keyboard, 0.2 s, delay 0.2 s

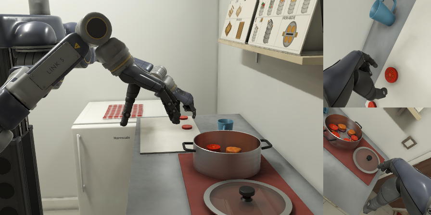R -35 219 739, 0 100 0, 98 0 22, 96, tips 15 -12 123, 21 106 124, 4 106 125, -13 107 122, -28 104 102. L 102 421 1469, 10 94 33, -95 0 30, 40, tips 15 -9 124, 15 -84 125, 6 -44 74, -10 -40 66, -21 -39 59. Base. Camera 490, -1 25 97, 100 2 0

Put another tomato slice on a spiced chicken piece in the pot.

L> d2 f10 s2
